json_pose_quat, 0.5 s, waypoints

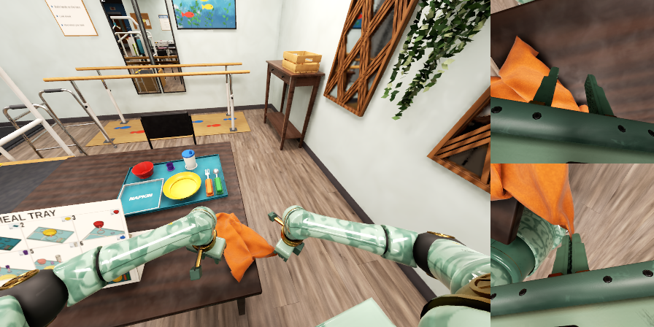R 326 -233 40, 0 8 -100, 55 -83 -6, 2. L 377 16 83, 0 0 -100, 56 83 1, 40. Base. Head -18 40. Camera 134 -27 677, 73 -24 -64, -31 -95 0
{"right": {"position": [0.326, -0.233, 0.040], "rotation": [0.038, -0.957, -0.289, -0.013], "gripper": 0.002}, "left": {"position": [0.377, 0.016, 0.083], "rotation": [0.001, 0.295, 0.956, 0.002], "gripper": 0.040}, "base": [0.000, 0.000, 0.000], "head": [-0.318, 0.698]}

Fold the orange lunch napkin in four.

{"right": {"position": [0.326, -0.235, 0.040], "rotation": [0.092, -0.952, -0.288, -0.038], "gripper": 0.004}, "left": {"position": [0.330, -0.062, 0.078], "rotation": [0.003, 0.133, 0.991, 0.000]}}
